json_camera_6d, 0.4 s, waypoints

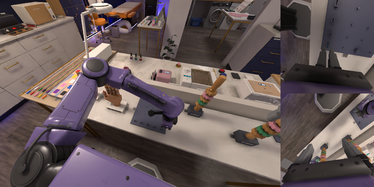R 373 86 218, 0 64 76, -65 -58 49, 94. L 139 189 566, 0 65 76, 30 -73 62, 13. Base. Camera 617, 0 -65 -76
{"right": {"position": [0.373, 0.086, 0.218], "rotation": [-0.763, 0.494, -0.417, -0.647, -0.583, 0.492], "gripper": 0.094}, "left": {"position": [0.139, 0.189, 0.566], "rotation": [-0.955, -0.225, 0.193, 0.296, -0.727, 0.620], "gripper": 0.013}, "base": [0.000, 0.000, 0.000]}

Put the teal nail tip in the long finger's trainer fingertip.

{"right": {"position": [0.373, 0.086, 0.218], "rotation": [-0.763, 0.494, -0.417, -0.647, -0.583, 0.492], "gripper": 0.094}, "left": {"position": [0.138, 0.203, 0.583], "rotation": [-0.955, -0.222, 0.196, 0.296, -0.728, 0.619], "gripper": 0.013}, "base": [0.000, 0.000, 0.000]}
